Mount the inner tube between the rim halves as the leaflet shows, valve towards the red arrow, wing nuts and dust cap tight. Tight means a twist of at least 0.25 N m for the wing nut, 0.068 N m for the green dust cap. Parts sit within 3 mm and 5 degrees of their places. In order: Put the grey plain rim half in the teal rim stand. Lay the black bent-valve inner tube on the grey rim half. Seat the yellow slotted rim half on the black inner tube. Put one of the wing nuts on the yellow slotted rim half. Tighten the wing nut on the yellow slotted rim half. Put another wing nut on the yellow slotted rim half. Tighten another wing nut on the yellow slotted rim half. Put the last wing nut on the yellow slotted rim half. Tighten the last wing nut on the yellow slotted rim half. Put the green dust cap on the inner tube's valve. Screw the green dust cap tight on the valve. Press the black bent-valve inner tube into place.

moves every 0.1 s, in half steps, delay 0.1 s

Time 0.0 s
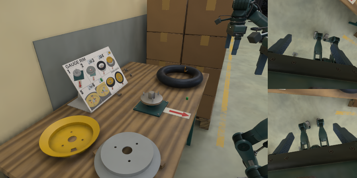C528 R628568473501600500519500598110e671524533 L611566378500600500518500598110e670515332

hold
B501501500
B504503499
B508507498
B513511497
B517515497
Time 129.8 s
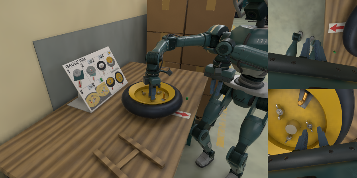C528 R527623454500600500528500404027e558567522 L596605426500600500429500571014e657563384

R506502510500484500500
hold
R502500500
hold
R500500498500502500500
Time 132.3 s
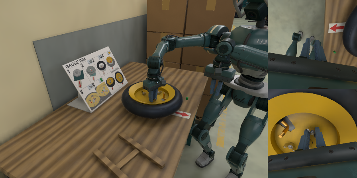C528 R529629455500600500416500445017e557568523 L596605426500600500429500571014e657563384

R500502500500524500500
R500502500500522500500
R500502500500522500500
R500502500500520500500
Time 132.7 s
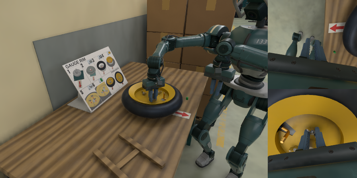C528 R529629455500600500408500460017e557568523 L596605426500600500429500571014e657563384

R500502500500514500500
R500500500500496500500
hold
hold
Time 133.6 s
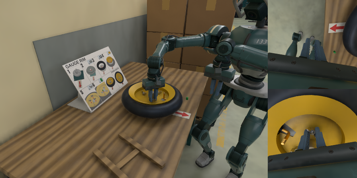C528 R529629455500600500407500463026e557568523 L596605426500600500429500571014e657563384

hold
R500496500
R500488500
R500472500
R500452500
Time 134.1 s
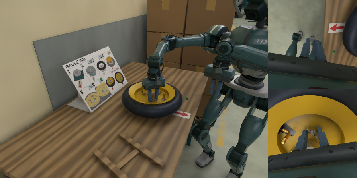C528 R529628455500600500407500463028e557568523 L596605426500600500429500571014e657563384

R500438500
R500432500
R500438500
R500454500
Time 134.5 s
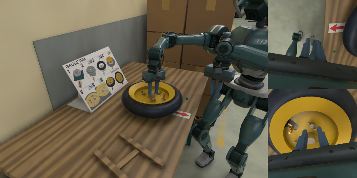C528 R529616455500600500407500463028e558563523 L596605426500600500429500571014e657563384

R500474500
R500490500
hold
hold
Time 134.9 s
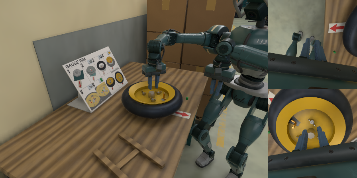C528 R528610455500600500407500463028e558560523 L596605426500600500429500571014e657564384

R534500516500474500500
R568500535500446500500
R591500549500428500500
R601500553500420500500
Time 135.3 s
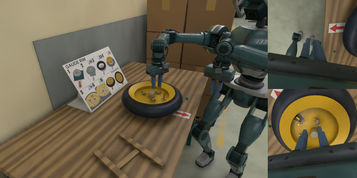C528 R535610458499600500416500446028e557560529 L596605426500600500429500571014e657564384

R607500557502416500500
R609500559502414498500
R607502557502414498500
R607506555500414498500e506498544
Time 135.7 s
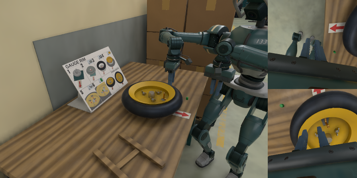C528 R557610469499600500460499409028e556561544 L596605426500600500429500571014e657564384

R597522549500414498500
R582540543502414500503
R562568533502414500500
R546588525502416498500
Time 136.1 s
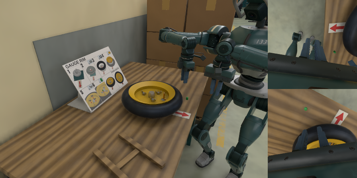C528 R577614480499600500521500402030e557562551 L596605426500600500429500571014e657564384

R532596516502422498500
R524592512500430500500
R514568508500450500500
R508544506500470500500
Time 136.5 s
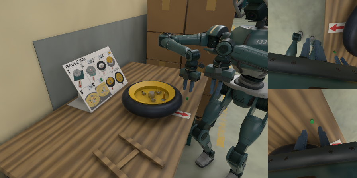C528 R585635484500600500573500432031e557573552 L596605426500600500429500571014e657564384

R504518502500486500500
R502506500e500498498
Re498490500
hold
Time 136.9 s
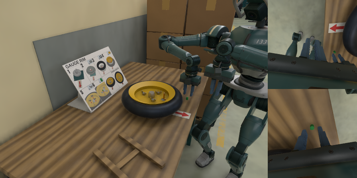C528 R586638484500600501580500440031e557573552 L596604426500600500429500571014e657563384

hold
R498512502
R498526502
R500532502
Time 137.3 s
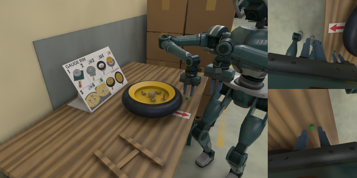C528 R586640484500600500580500439031e557574552 L596605426500600500429500571014e657564384

R500528502
R500524502
R500520500498500500470
hold
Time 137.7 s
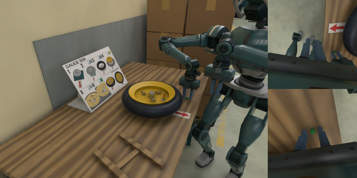C528 R586646485500600501579500439031e558577552 L596605426500600500429500571014e657564384

R500504500500500500500
hold
R500500500
hold
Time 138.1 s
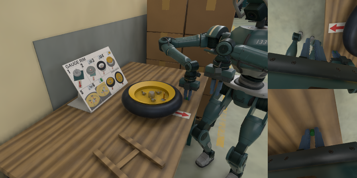C528 R586647485500600500579500439013e558577552 L596605426500600500429500571014e657564384

R500498500
R500488500
R500474500500498500500
R498452498500490500500
R496434498500476500500
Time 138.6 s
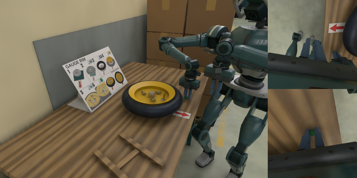C528 R586644485500600500580500440013e558576552 L596605426500600500429500571014e657564384

R492422496500450500500
R490418494502424500500
R486416492502408500500
R482420488500404500500e500458498
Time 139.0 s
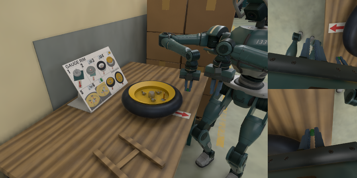C528 R584627484500600500598500478013e557567553 L596605426500600500429500571014e657564384

R474432484500404500500
R466442480500402502500
R456456472500402502500
R446470465500402500500
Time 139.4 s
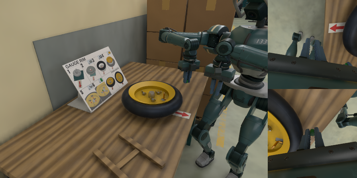C528 R579614481500600500592500538013e557562552 L596605426500600500429500571014e657563384

R436484459502402500500
R431494455500402502500e496498466
R429500453500402502500e496500466
R425500453500402502500e498498460
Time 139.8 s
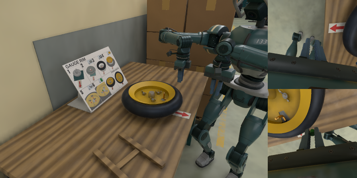C528 R566610472501600500546499589013e557561546 L596605426500600500429500571014e657563384

R425502453500402502500
R427502453500404502500
R436506459500414502500
R446514467500426502500
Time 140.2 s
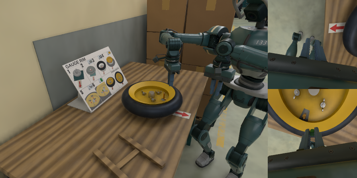C528 R549610462500600500470500596013e556562534 L596605426500600500429500571014e657564384

R468512480498456502500
hold
R500500500500498500500
hold
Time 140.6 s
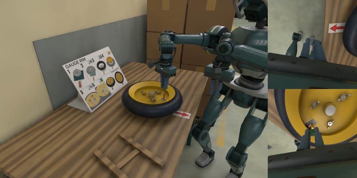C528 R543612458500600500446500584013e556563531 L596605426500600500429500571014e657564384

R500500500500500500500
R500502500
R500506500
R502512500
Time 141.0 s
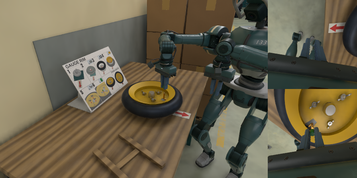C528 R543612458500600500446500584013e556563531 L596605426500600500429500571014e657564384

R504518500
R504520502
R502518502
R500514500500504500500
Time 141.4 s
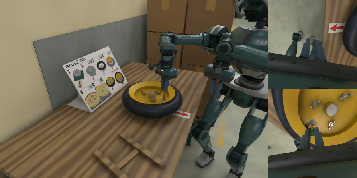C528 R544615458500600500446500584013e556564532 L596605426500600500429500571014e657564384

R500510498500528500500
R500508498500558500500
R500508500500588500500
R500508500500606500500
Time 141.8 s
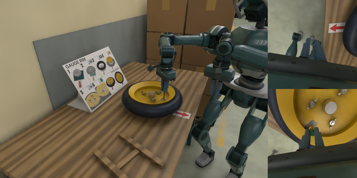C528 R544618458500600500472500596013e556566532 L596605426500600500429500571014e657564384

R500506500498612500500
R500506500498614500500
R500504500498616498500e500494504
R500502500500608498500
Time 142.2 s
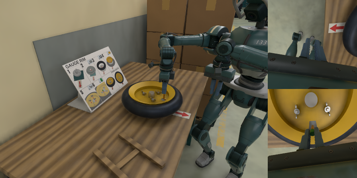C528 R544619458500600500551500586013e556566532 L596605426500600500429500571014e657564384

R500502500500570500500
R500502500500528500500
hold
hold
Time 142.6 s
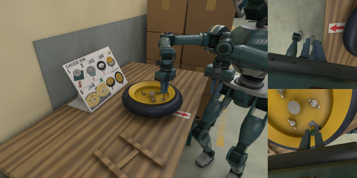C528 R544619458500600500581500558013e556566532 L596605426500600500429500571014e657564384

R500500500500546500500
R500500500500592500500
R500500500500614500500
R498500502498618500500
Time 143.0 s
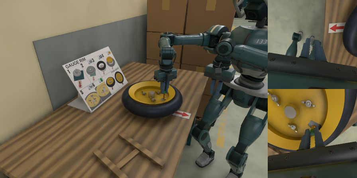C528 R544619458500600500595500530013e556566532 L596605426500600500429500571014e657564384

R498500502498618500500
R498500502498616498500
R500500500500618498500
R500500500500616500500
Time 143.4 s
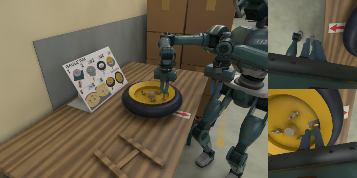C528 R544619459500600500580500440013e556566532 L596605426500600500429500571014e657564384

R500500500500616500500e500494498
R500500502500616498500
R500500502500618498500
R500500500500618500500
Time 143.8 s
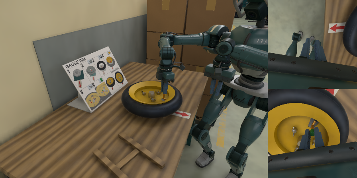C528 R544619459500600500509500400013e556566532 L596605426500600500429500571014e657563384

R500500500500618500500
R500500500498616500500
R500500500498618500500e500492500
R500500500498610500500
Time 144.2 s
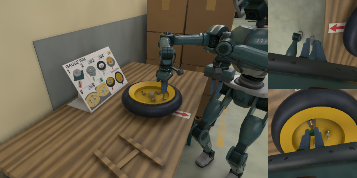C528 R544619459500600500439500421013e556566532 L596605426500600500429500571014e657563384

R500500500500570498500
hold
R500500500500504500500
hold
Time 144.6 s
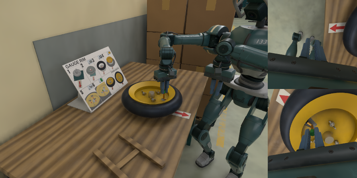C528 R544619459500600500407500462013e556565532 L596605426500600500429500571014e657564384

hold
R500500500500500500510
R500500500500500500508
hold
hold
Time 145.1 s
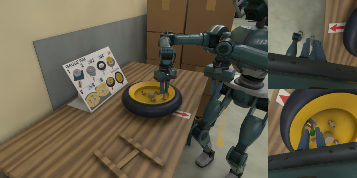C528 R544619459500600500407500462021e556565532 L596605426500600500429500571014e657564384

R502500500500492500500
R502500500500452500500
R500500500500406500500
R498500500500382500500
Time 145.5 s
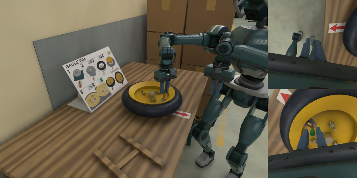C528 R544619459500600500413500450021e556565532 L596605426500600500429500571014e657564384

R500500500500378502500
R500502500500378502500
R500500500500376502500
R500500500502376500500
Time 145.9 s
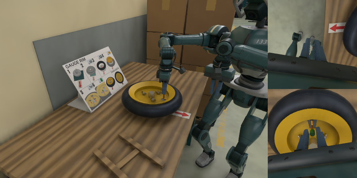C528 R544619459500600500482500402021e556566532 L596605426500600500429500571014e657564384

R500500500502378500500
R500500500500376500500
R500500500500376500500e500496500
R500500500500378502500
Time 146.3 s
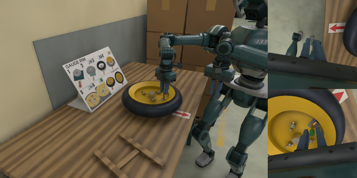C528 R544619459500600500573500432021e556566532 L596605426500600500429500571014e657563384

R500500500500378502500
R500500500500378500500
R500500500500376500500
R500500500500376500500
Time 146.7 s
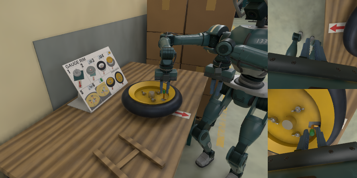C528 R544619459500600500599500513021e556566532 L596605426500600500429500571014e657563384

R500500500500376500500
R500500500502376500500
R500500500502386500479
R500500500500426500500
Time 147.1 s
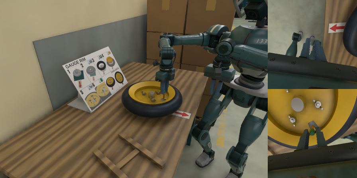C528 R544619459500600500552500585021e556566532 L596605426500600500429500571014e657563384

R500500500500470500500
hold
R500500500500508500500
R500500500500550500500
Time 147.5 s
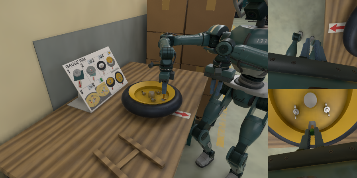C528 R544619459500600500532500595013e556567532 L596605426500600500429500571014e657563384

R500500500500596500500e500494500 Le500502500
R500502500500620500500
R500502500498622500500
R500502500498622500500
